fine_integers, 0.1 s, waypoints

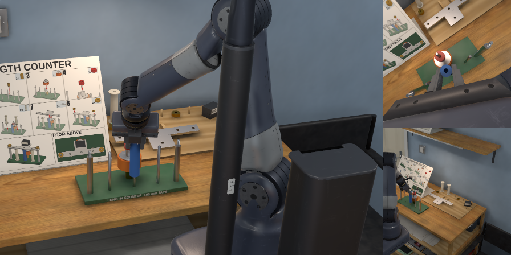R 425 183 1006, 50 -15 -86, -30 -96 0, 25. Base. Camera -951 588 1805, 82 -33 -46, -35 -94 6
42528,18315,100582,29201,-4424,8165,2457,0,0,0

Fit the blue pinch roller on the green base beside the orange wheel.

42488,18332,97360,29138,-4353,8003,36,25,-26,4
